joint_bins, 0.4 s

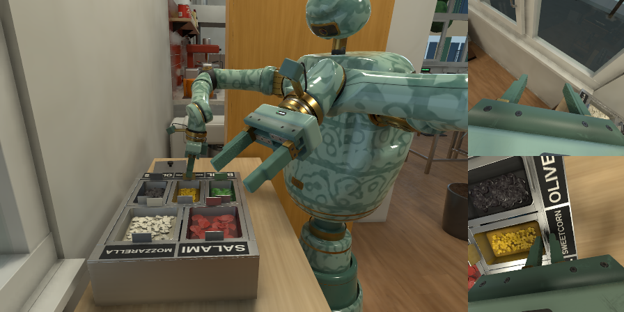R joints 97 50 -109 120 97 -89 119, 433 -227 149, 17 -6 -98, -33 -94 0, 15. L joints 120 72 -106 135 68 -90 109, 509 320 383, 85 17 -50, 20 -98 1, 72. Torso joints 361. Base. Camera 664 660 541, -38 -86 -34, -92 40 2

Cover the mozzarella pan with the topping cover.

141 170 133 138 139 121 94 51 128 128 128 128 128 128 128 166 128 128 128 128
